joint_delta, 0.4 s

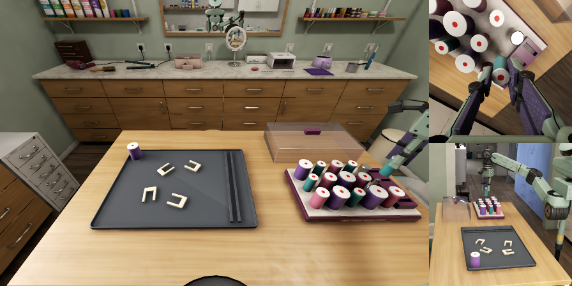R joints 89 109 -77 64 -77 109 -61, 570 -485 157, 0 0 -100, 65 -76 0, 23. Torso joints 591. Base. Camera 242 1 473, 78 1 -63, 1 -100 0

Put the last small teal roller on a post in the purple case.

R516475491542491474523490 B500500500
